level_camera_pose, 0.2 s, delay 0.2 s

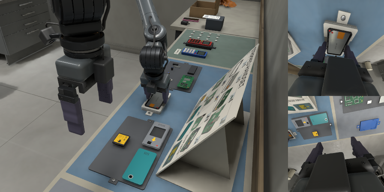R -96 282 366, 0 100 0, -37 0 -93, 94. L 60 514 758, 13 94 32, -92 0 39, 60. Base. Camera 540, 1 56 83, 100 -2 0
R476570341500600500463500407094 L515628440513594532408500539060 B500500500

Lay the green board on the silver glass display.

L523619448513594532408500539066
